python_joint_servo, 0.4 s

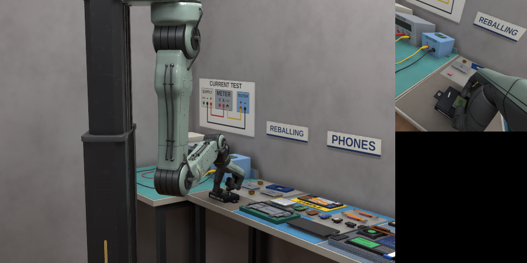R joints -69 -10 115 -6 -65 33, 229 425 22, -17 20 -97, 75 66 1, 12, tips 22 34 129, 24 76 131, 8 54 78, -13 50 69. Torso joints 684. Base. Camera 185 -1596 578, -3 99 -16, 100 3 -1
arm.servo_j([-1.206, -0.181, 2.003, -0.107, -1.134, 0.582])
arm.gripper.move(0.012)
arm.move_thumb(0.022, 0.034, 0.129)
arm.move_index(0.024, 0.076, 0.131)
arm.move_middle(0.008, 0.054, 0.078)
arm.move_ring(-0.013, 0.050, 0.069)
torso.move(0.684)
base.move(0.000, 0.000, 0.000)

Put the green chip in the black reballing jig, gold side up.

arm.servo_j([-1.206, -0.182, 1.991, -0.107, -1.122, 0.584])
arm.gripper.move(0.000)
arm.move_thumb(0.022, 0.036, 0.127)
arm.move_index(0.025, 0.071, 0.129)
arm.move_middle(0.008, 0.053, 0.079)
